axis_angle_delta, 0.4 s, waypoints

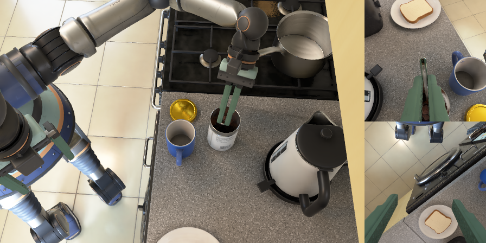R 342 63 364, 0 0 -100, 0 100 0, 80. L 421 436 180, 32 -55 -77, -87 -50 0, 7. Camera 635 120 944, -33 28 -90, 66 75 -1

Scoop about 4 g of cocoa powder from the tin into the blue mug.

right position: 0.0 0.0 0.0
left position: -1.2 2.1 -0.2; rotation: -0.87 -0.49 0.00 16.7; gripper: 0.5
